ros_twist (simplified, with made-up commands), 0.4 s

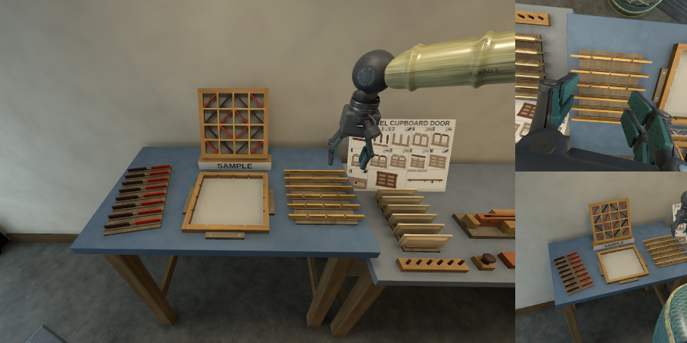R 710 -166 222, 0 0 -100, 9 100 0, 73. Base. Camera 173 11 604, 76 11 -64, 14 -99 0

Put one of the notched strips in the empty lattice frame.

twist: {linear: {x: -0.037, y: 0.017, z: -0.072}, angular: {x: 0.00, y: 0.00, z: -0.71}}
gripper: {position: 0.026}
cmd_vel: {linear: {x: -0.002, y: 0.000}, angular: {z: -0.004}}
